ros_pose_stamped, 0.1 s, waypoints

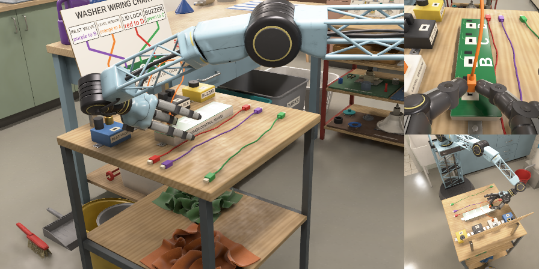R 908 113 68, -7 -84 -53, -100 9 0, 8, tips 0 -17 176, 30 100 174, 0 14 178, -30 99 174. Base. Camera 40 1140 619, 53 -74 -41, -82 -57 -5
pose: {position: {x: 0.9081, y: 0.1133, z: 0.0678}, orientation: {x: 0.590, y: -0.646, z: 0.327, w: 0.357}}
gripper: {position: 0.0085}
thumb: {thumb_x: 0.0000, thumb_y: -0.0174, thumb_z: 0.1759}
index: {index_x: 0.0303, index_y: 0.1000, index_z: 0.1740}
middle: {middle_x: 0.0000, middle_y: 0.0144, middle_z: 0.1780}
ring: {ring_x: -0.0303, ring_y: 0.0993, ring_z: 0.1736}
base: {forward: 0.0000, left: 0.0000, turn_left: 0.000}

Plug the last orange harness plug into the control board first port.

pose: {position: {x: 0.9081, y: 0.1135, z: 0.0637}, orientation: {x: 0.590, y: -0.646, z: 0.329, w: 0.355}}
gripper: {position: 0.0000}
thumb: {thumb_x: 0.0000, thumb_y: -0.0128, thumb_z: 0.1746}
index: {index_x: 0.0303, index_y: 0.0999, index_z: 0.1741}
middle: {middle_x: 0.0000, middle_y: 0.0069, middle_z: 0.1749}
ring: {ring_x: -0.0303, ring_y: 0.0996, ring_z: 0.1741}
